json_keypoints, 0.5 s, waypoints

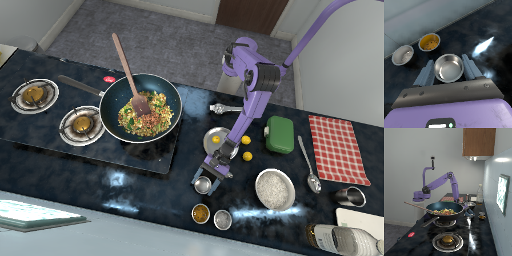R 602 -71 37, 76 -32 -57, -39 -92 0, 65. Camera 702 -162 754, -42 0 -91, -19 98 9
{"arm": {"points": [510.9, -33.2, 105.3, 618.4, -31.9, 37.1, 585.4, -110.5, 36.8]}}

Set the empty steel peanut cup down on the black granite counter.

{"arm": {"points": [512.5, -33.1, 98.6, 625.3, -18.6, 29.8, 580.9, -123.7, 29.5]}}
